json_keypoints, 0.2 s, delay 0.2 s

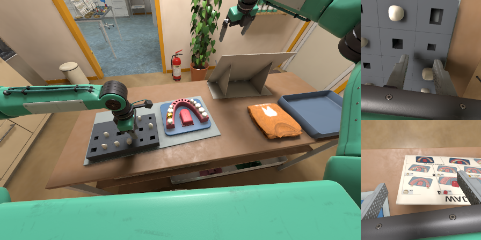R 820 -307 340, 42 -4 -91, 23 -96 15, 110. L 434 177 95, 2 -1 -100, -100 -10 -1, 38. Base. Camera 131 -5 546, 62 -4 -78, -6 -100 0
{"right": {"points": [769.7, -302.4, 449.1, 805.7, -244.9, 330.7, 835.1, -370.0, 350.2]}, "left": {"points": [432.6, 178.2, 215.0, 405.3, 174.4, 94.6, 463.5, 180.0, 95.5]}, "base": [0.0, 0.0, 0.000]}

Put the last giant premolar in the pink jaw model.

{"right": {"points": [769.8, -301.9, 449.9, 805.8, -244.5, 331.5, 835.2, -369.6, 351.0]}, "left": {"points": [408.9, 211.2, 212.0, 380.8, 205.9, 91.9, 438.3, 216.5, 92.2]}, "base": [-0.1, 0.0, 0.000]}
